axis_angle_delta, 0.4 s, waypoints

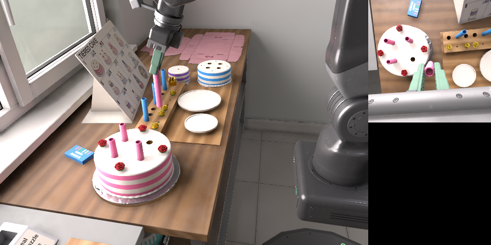R 561 -14 287, 34 0 -94, 1 -100 1, 17. Base. Camera 282 734 612, 23 -81 -53, -97 -24 -6

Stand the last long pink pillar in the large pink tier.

position: 1.2 7.0 -3.9; rotation: 0.90 -0.18 0.39 0.3; gripper: 1.1
base: 0.0 0.0 0.0
